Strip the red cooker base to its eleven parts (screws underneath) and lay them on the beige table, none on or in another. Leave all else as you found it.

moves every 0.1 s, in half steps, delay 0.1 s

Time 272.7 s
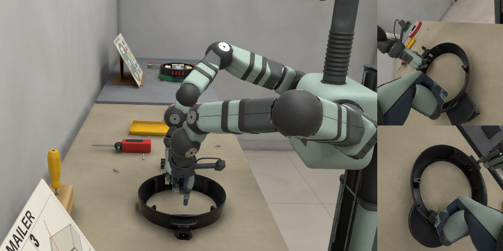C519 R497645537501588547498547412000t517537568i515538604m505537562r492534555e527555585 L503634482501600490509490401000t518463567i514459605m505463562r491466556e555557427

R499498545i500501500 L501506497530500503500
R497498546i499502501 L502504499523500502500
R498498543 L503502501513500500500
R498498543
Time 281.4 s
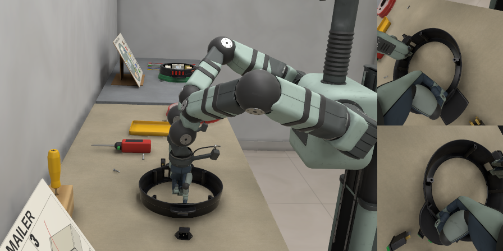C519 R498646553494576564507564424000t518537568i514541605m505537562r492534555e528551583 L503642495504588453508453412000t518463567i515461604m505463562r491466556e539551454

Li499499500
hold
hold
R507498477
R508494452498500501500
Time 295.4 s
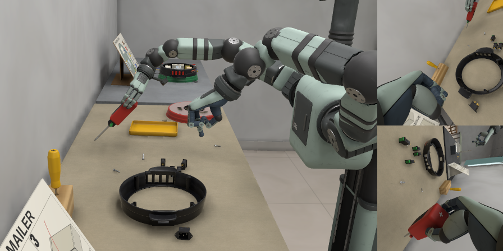C519 R450606606443582497506500400037t514514604i518564606m503564606r490560602e542557630 L511585478500600500598500479000t518462567i514460605m505463562r491466556e581535424

R517448499499500512500r500498500
R513456500499500512500
R511466499499500507500
R508480498500500504500
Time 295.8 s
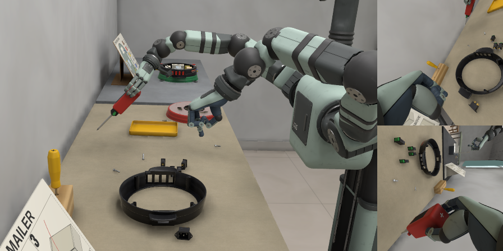C519 R452596606436577496506500400037t514514604i518564606m503564606r490558602e548554635 L511585478500600500598500479000t518462567i514460605m505463562r491466556e581535424

hold
hold
hold
hold
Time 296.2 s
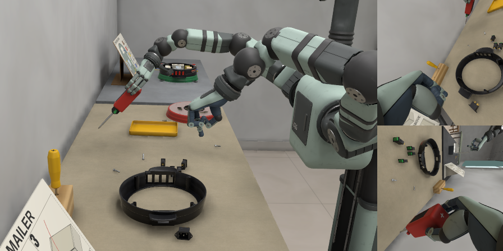C519 R452595606436576496506500400037t514514604i518564606m503564606r490558602e549553636 L511585478500600500598500479000t518462567i514460605m505463562r491466556e581535424

hold
Rt498516497
R501496497
hold
hold
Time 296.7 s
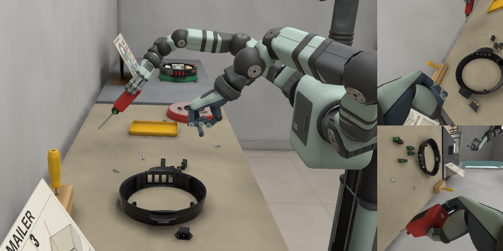C519 R452595606436577496506500400037t513514604i518564606m503564606r490558602e549553636 L511585478500600500598500479000t518462567i514460605m505463562r491466556e581535424

hold
R507488501498510490500t500519496i500490498m500493498
R512480503496518478500t500522495i500488498m500492498r500499500
R514476502496520473500t500523494i500487497
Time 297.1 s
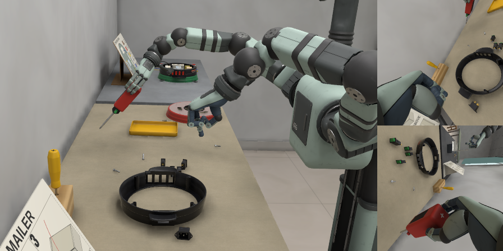C519 R453594607440580498501498400037t513514604i518564605m503564606r490558602e549553635 L511585478500600500598500479000t518462567i514460605m505463562r491466556e581535424

R512478503495520471500t501524494i499486497m500491497r500497499
R511478504493520472500r500497499
R511478504493520472500 L502498499
R512478503495522471500
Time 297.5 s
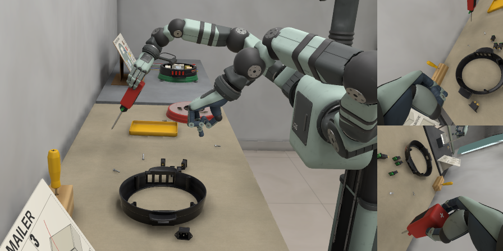C519 R455590608459591502485495401037t513515605i517564605m503564605r490555601e546548629 L511585478500600500598500479000t518462567i514460605m505463562r491466556e581535424

R512478503496522473500
R512480503496520473500r500501500
R512480503494522474500e467500445
R512480503495524476500e473502453
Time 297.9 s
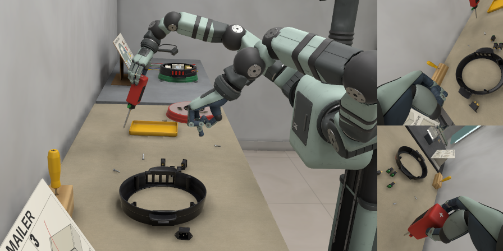C519 R458586609480598503468496405037t513515605i517564605m503564605r490555601e542545620 L511584478500600500598500479000t518462567i514460605m505463562r491466556e581535424

R512482503494526478500
R515482504496530482500
R516484506496532486500
R515486504496534491500 L504498500
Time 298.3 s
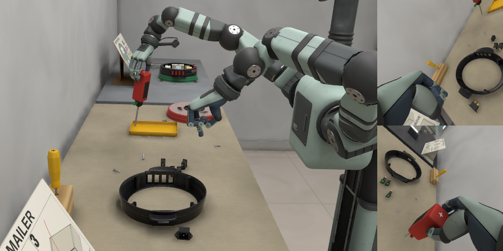C519 R460583610496600501448499414037t513515605i517564605m503564605r490555601e539544614 L511584478500600500598500479000t518462567i514460605m505463562r491466556e581535424

R515492504497534495500
R514492502499534498500
R514492502499536498500
R514492502500536500500
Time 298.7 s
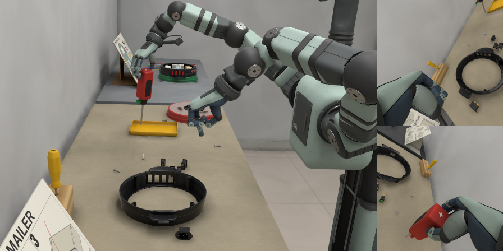C519 R463582610500600500428500431037t513515605i517564605m503564605r490555601e543542620 L511584478500600500598500479000t518462567i514460605m505463562r491466556e581535424

R514490502500534500500 L504498498
R514490502500534500500
R513492500500536500500
R513490500501536502500 L502498499
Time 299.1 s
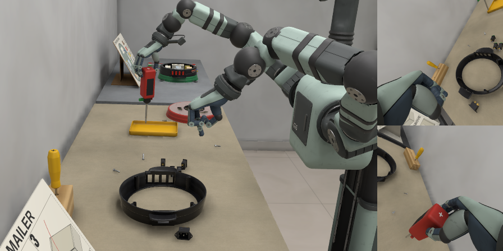C519 R465580611500600500412500453037t513515605i517564605m503564605r490555601e549543629 L511584478500600500598500479000t518462567i514460605m505463562r491466556e581535424

R513490500499534503500
R514492502498534501500e515492508
R514492502500536500500e513482500
R514490502500536500500e511480495
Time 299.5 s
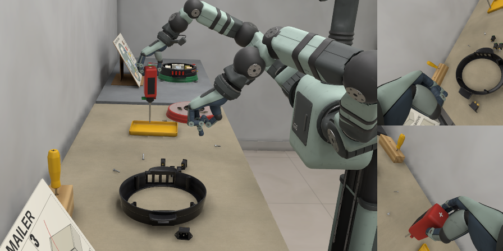C519 R468579612500600500402500478037t513515605i517564605m503564605r490555601e553543633 L511584478500600500598500479000t518462567i514460605m505463562r491466556e581535424

R513490500500534500500e509478491 L504500503
R513490500500534500500e509476487 L508500525500506500500
R514492502500536500500e507474481 L514502553500514500500
R513492505500536500500e505474478 L517502574500518500500
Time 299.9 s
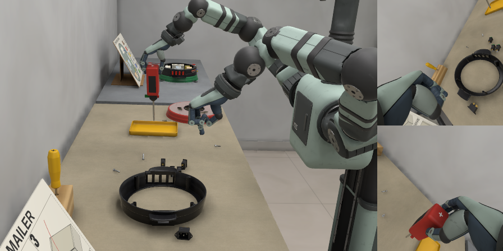C519 R470578612500600500400500509037t513515605i517564605m503564605r490555601e557537631 L512585484500600500597500474000t518462567i514460605m505463562r491466556e580533426

R512490503500534500500e501474475 L518500580500520500500
R512492501500530500500e501474475 L515500564500516500500
R510494502500524500500e502478477 L510500540500510500500
R506494499500512500500e499486485 L506498517
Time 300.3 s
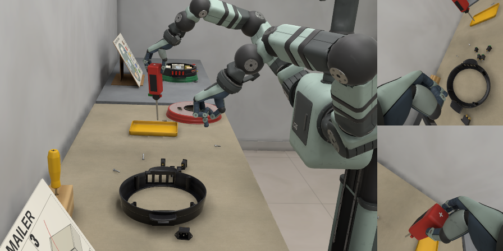C519 R472577613500600500404500529037t513515605i517564605m503564605r490555601e558533628 L515585497500600499593500464000t518462567i514460605m505463562r491466556e576529432

R505494497500504500500
L504498498
hold
hold
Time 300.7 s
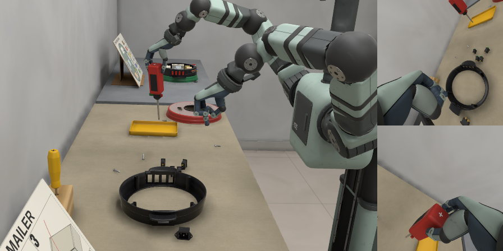C519 R472577613500600500406500533037t513515605i517564605m503564605r490555601e558531626 L515585498500600500593500463000t518462567i514460605m505463562r491466556e575528433

hold
hold
L503498496
hold
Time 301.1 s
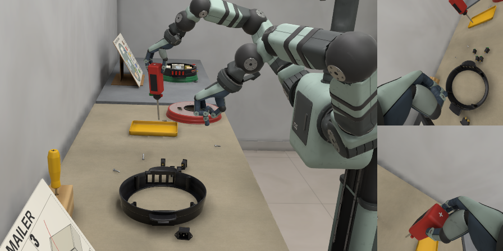C519 R472577613500600500406500533037t513515605i517564605m503564605r490555601e558531626 L515585498500600500593500463000t518462567i514460605m505463562r491466556e575528433

hold
L504500498
hold
B500500503
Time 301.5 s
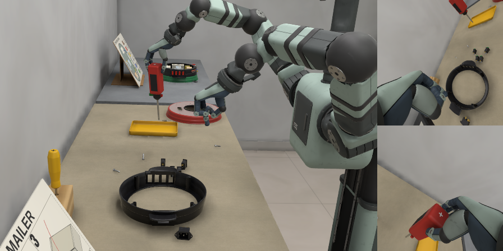C519 R472577613500600500406500533037t513515605i517564605m503564605r490555601e558531626 L515585498500600500593500463000t518462567i514460605m505463562r491466556e575528433

B501500510
B502500520
B504500531
B505500541
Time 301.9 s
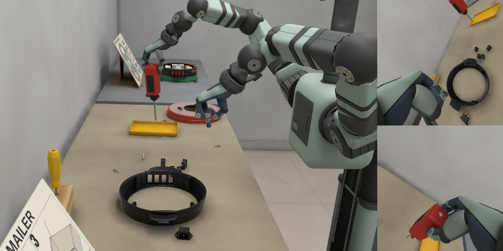C519 R467577605500600500404500527037t513515605i517564605m503564605r490555601e552531622 L516584492500600499595500468000t518462567i514460605m505463562r491466556e580528431

B506500550
B506501558
B507501565
B508501570
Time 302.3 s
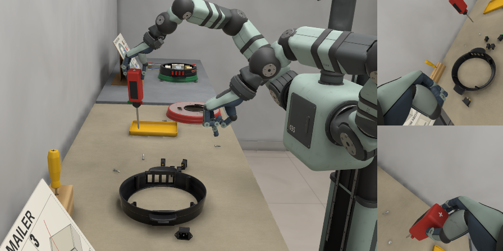C519 R456577582500600500401500513037t513515605i517564605m503564605r490555601e540531613 L521585478500600499598500482000t518462567i514460605m505463562r491466556e591528427

B508500574
B508501576
B509501578
R504496500 B509501578
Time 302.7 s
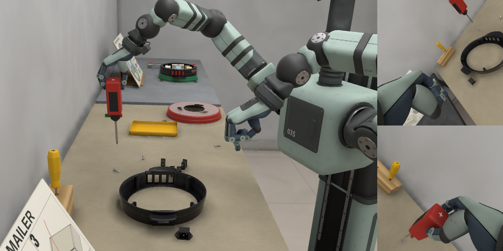C519 R445577538500600500401500487037t513515605i517564605m503564605r490555601e516531587 L535585454500600500600500508000t518462567i514460605m505463562r491466556e618528423

B508500575
B507501571
B507501567
B507500561
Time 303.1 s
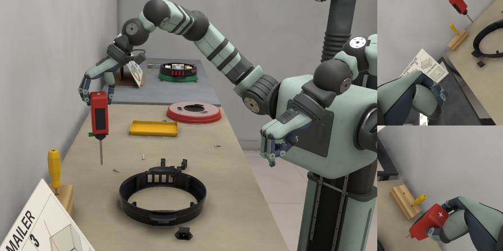C519 R445577499500600500406500465037t513515605i517564605m503564605r490555601e503531563 L551585437500600500595500530000t518462567i514460605m505463562r491466556e639528425

B506500553
B505500544
B504500534
B503500525
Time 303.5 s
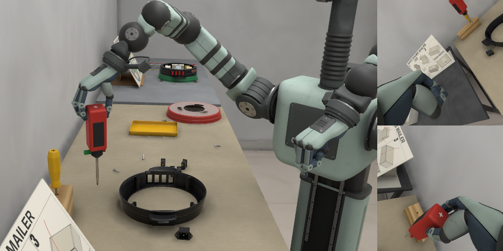C519 R449577474500600500412500452037t513515605i517564605m503564605r490555601e497531547 L563585428500600500590500543000t518462567i514460605m505463562r491466556e652528429

B501500514
hold
hold
hold
